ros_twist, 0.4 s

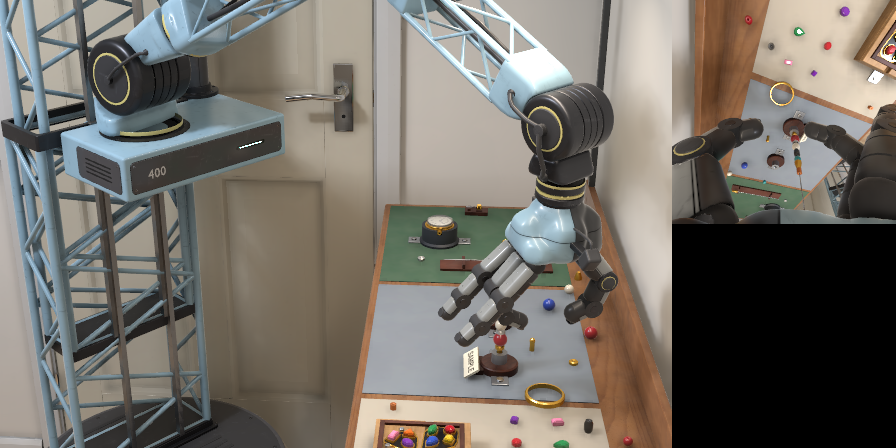R 904 47 115, -5 2 -100, -52 -86 1, 51, tips 0 -38 159, 30 122 159, 0 36 162, -30 125 157. Camera 1590 -971 765, -67 63 -39, 69 72 -2

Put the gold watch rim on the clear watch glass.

twist: {linear: {x: 0.012, y: -0.003, z: -0.134}, angular: {x: 0.00, y: 0.00, z: 0.00}}
gripper: {position: 0.051}
thumb: {thumb_x: 0.000, thumb_y: 0.000, thumb_z: 0.000}
index: {index_x: 0.000, index_y: 0.000, index_z: 0.000}
middle: {middle_x: 0.000, middle_y: 0.000, middle_z: 0.000}
ring: {ring_x: 0.000, ring_y: 0.000, ring_z: 0.000}
